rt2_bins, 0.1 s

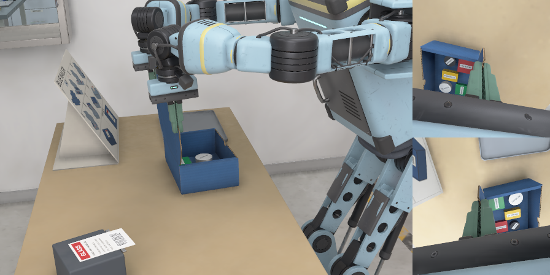R 563 -160 1002, -4 -1 -100, -100 1 4, 2. L 567 154 1001, -4 1 -100, 100 -1 -4, 2. Base. Camera 809 1463 1487, -22 -91 -36, -97 25 -5

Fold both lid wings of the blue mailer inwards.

0 128 128 128 128 128 126 248 127 129 128 128 128 130 248 128 128 128
